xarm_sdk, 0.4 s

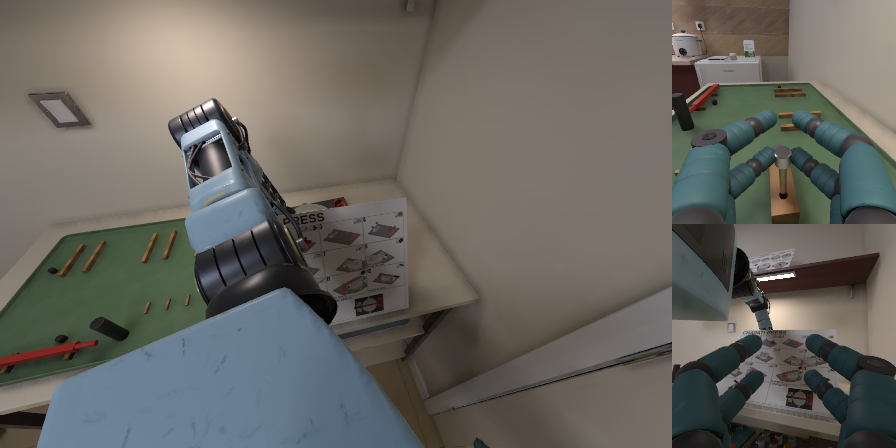R 244 -40 970, -7 86 51, 100 5 5, 36, tips 19 -26 131, 19 26 131, -19 26 131, -19 -27 131. L -41 627 936, -93 37 -9, 37 93 0, 12, tips 19 14 131, 19 -14 131, -19 -14 129, -19 12 129. Base. Head 63 46. Camera 88 74 1414, 32 62 -72, 89 -45 0
right.set_servo_cartesian([244.1, -40.3, 970.0, 6.2, -59.5, -92.5])
right.set_gripper_position(276)
right.move_thumb(18.7, -26.3, 131.1)
right.move_index(18.6, 26.3, 130.8)
right.move_middle(-18.6, 26.5, 130.8)
right.move_ring(-18.6, -27.1, 130.8)
left.set_servo_cartesian([-41.3, 627.1, 936.3, -179.7, -85.1, 158.1])
left.set_gripper_position(89)
left.move_thumb(18.7, 14.2, 130.9)
left.move_index(18.6, -13.7, 130.9)
left.move_middle(-18.6, -14.1, 128.6)
left.move_ring(-18.6, 12.3, 128.7)
base.move(0.0, 0.0, 0.0)
head.move(63.1, 45.7)

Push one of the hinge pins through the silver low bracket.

right.set_servo_cartesian([244.1, -40.4, 970.1, 6.1, -59.5, -92.4])
right.set_gripper_position(280)
right.move_thumb(18.7, -26.2, 131.1)
right.move_index(18.6, 26.3, 130.7)
right.move_middle(-18.6, 26.4, 130.9)
right.move_ring(-18.6, -27.2, 130.8)
left.set_servo_cartesian([-43.6, 602.3, 982.4, -196.7, -72.3, 188.4])
left.set_gripper_position(90)
left.move_thumb(18.7, 14.1, 131.0)
left.move_index(18.6, -14.4, 130.9)
left.move_middle(-18.6, 1.8, 120.9)
left.move_ring(-18.6, -3.1, 120.9)
